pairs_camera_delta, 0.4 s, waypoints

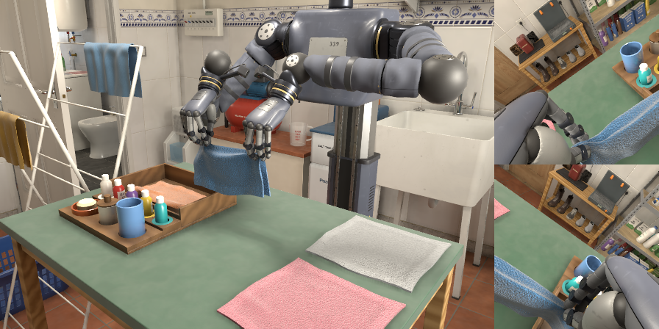R -111 -61 1104, 10 96 24, -60 25 -76, 0, tips 16 34 123, 21 47 125, 4 49 123, -12 47 121, -28 49 109. L 19 -27 997, -8 92 39, 70 -23 67, 3, tips 17 -33 124, 21 -50 126, 8 -52 126, -13 -47 122, -28 -49 110. Base. Camera 507, -1 -95 -32

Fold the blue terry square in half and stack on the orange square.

R: position x=-33 y=-15 z=+45 rotation rx=+0.2 ry=-0.8 rz=-0.3 thumb thumb_x=+4 thumb_y=+32 thumb_z=-16 index index_x=-2 index_y=-19 index_z=-10 middle middle_x=+1 middle_y=-5 middle_z=-2 ring ring_x=+0 ring_y=+0 ring_z=+0 little little_x=+0 little_y=+0 little_z=+0 | L: position x=-33 y=-15 z=+45 rotation rx=-0.1 ry=+0.8 rz=-0.1 grip=-2 thumb thumb_x=+4 thumb_y=-39 thumb_z=-19 index index_x=-3 index_y=+24 index_z=-12 middle middle_x=-4 middle_y=+14 middle_z=-7 ring ring_x=+0 ring_y=-1 ring_z=+0 little little_x=+0 little_y=+0 little_z=+0 | base forward=+0 left=+0 turn_left=+0.0
